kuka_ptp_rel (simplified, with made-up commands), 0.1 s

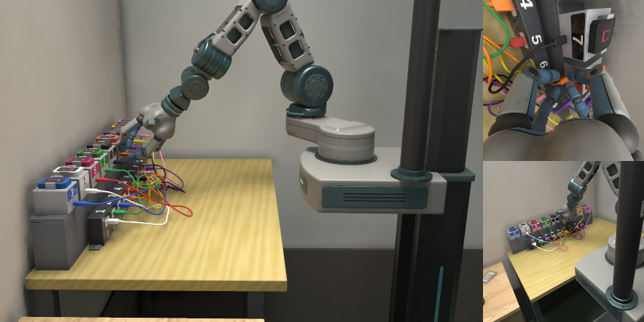R joints 55 -79 20 127 22 -7 71, 629 -63 136, 70 -9 -71, 41 -76 50, 26, tips 0 -22 158, 23 0 157, 0 22 157, -22 0 158. Torso joints 593. Base. Camera 267 1257 479, 5 -96 -27, -100 -5 0

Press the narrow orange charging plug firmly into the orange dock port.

GRIP(25.8)
